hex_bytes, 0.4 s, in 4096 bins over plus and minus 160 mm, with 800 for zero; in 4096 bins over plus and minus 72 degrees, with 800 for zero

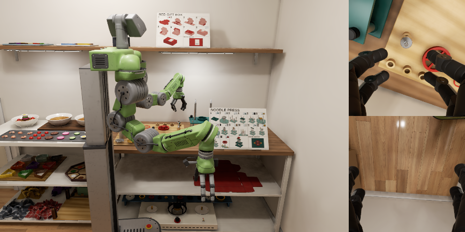R 131 596 880, 0 100 0, -11 0 99, 126, tips 18 -74 147, 18 74 147, -18 74 147, -18 -74 147. L 42 546 1914, 1 100 1, -91 1 -41, 53, tips 18 35 146, 18 -34 146, -18 -34 147, -18 34 147. Base. Camera 1522, 0 30 95, 100 -1 0

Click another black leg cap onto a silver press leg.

8008008008008008000008008008008008008008008008008008008007A4AAA8F88057F89C7943800800800800800800800800800800800800800800800
